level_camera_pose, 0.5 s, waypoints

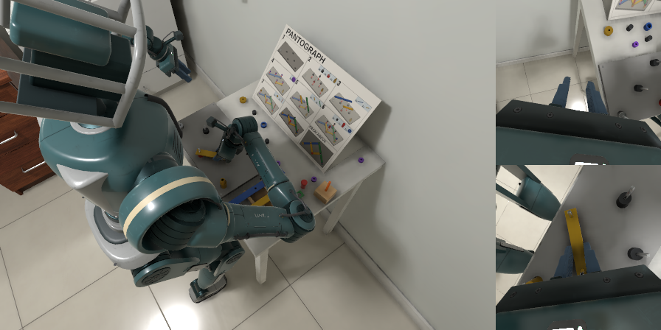R -134 892 559, -48 87 12, 23 -1 97, 21. L -253 815 860, 49 86 10, 18 1 -98, 31. Base. Camera 928, -3 87 50, 100 4 0
R467723390452587512523499597021 L437704465549586510518501402031 B500500500

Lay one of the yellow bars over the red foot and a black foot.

R467724390452587512524499597014
